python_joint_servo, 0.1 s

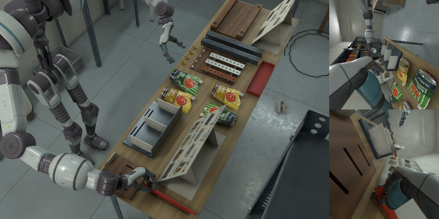R joints 50 42 -41 68 100 -50 -108, 836 -321 34, 62 8 -78, 0 100 10, 0, tips 21 47 153, 30 66 154, 5 68 154. L joints 24 87 -31 117 119 -25 -108, 592 389 205, 76 -3 -65, 4 100 0, 116, tips 22 10 153, 30 -126 154, 6 -127 154. Torso joints 562. Base. Camera 1216 -812 1499, -30 51 -81, 87 50 -1
right.servo_j([0.881, 0.731, -0.718, 1.182, 1.745, -0.877, -1.883])
right.gripper.move(0.000)
right.move_thumb(0.021, 0.047, 0.153)
right.move_index(0.030, 0.066, 0.154)
right.move_middle(0.005, 0.068, 0.154)
left.servo_j([0.412, 1.514, -0.549, 2.035, 2.072, -0.434, -1.893])
left.gripper.move(0.116)
left.move_thumb(0.022, 0.010, 0.153)
left.move_index(0.030, -0.126, 0.154)
left.move_middle(0.006, -0.127, 0.154)
torso.move(0.562)
base.move(0.000, 0.000, 0.000)

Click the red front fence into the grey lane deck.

right.servo_j([0.860, 0.805, -0.732, 1.303, 1.748, -0.854, -1.808])
right.move_thumb(0.025, 0.074, 0.141)
right.move_index(0.029, 0.048, 0.147)
right.move_middle(0.006, 0.060, 0.150)
left.servo_j([0.449, 1.457, -0.537, 2.025, 2.059, -0.566, -1.926])
left.gripper.move(0.099)
left.move_thumb(0.022, 0.000, 0.153)
left.move_index(0.030, -0.116, 0.155)
left.move_middle(0.006, -0.116, 0.154)
